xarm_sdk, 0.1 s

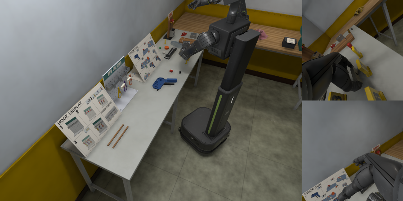R 432 -10 554, 28 79 -54, 93 -37 -8, 81, tips 13 -10 103, 18 89 104, 3 90 105, -11 90 102, -24 88 86. L 516 -157 21, 4 -8 -100, -54 84 -9, 25, tips 13 -13 104, 13 -64 105, 5 -37 60, -8 -34 53, -17 -33 48. Base. Camera -675 1319 1154, 55 -45 -70, -63 -77 0
right.set_servo_cartesian([431.7, -9.8, 553.6, -172.1, -56.9, 61.4])
right.set_gripper_position(850)
right.move_thumb(12.5, -10.4, 103.3)
right.move_index(17.8, 89.0, 104.3)
right.move_middle(3.3, 89.6, 105.3)
right.move_ring(-10.5, 89.9, 102.2)
right.move_little(-23.7, 87.8, 85.8)
left.set_servo_cartesian([516.3, -156.7, 21.2, -174.8, -0.3, -147.4])
left.set_gripper_position(263)
left.move_thumb(12.7, -13.0, 104.3)
left.move_index(12.6, -64.3, 105.2)
left.move_middle(5.1, -36.6, 59.8)
left.move_ring(-8.0, -34.0, 53.2)
left.move_little(-17.4, -32.6, 48.3)
base.move(0.0, 0.0, 0.0)

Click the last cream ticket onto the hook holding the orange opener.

right.set_servo_cartesian([431.8, -9.7, 553.5, -172.1, -56.8, 61.5])
left.set_servo_cartesian([516.7, -157.1, 24.2, -174.8, -0.3, -147.4])
left.set_gripper_position(104)
left.move_thumb(13.7, -25.9, 102.3)
left.move_index(13.6, -51.3, 103.2)
left.move_middle(5.1, -36.6, 57.7)
left.move_ring(-8.0, -34.0, 51.9)
left.move_little(-17.0, -32.6, 47.5)
base.move(0.0, -0.1, 0.0)
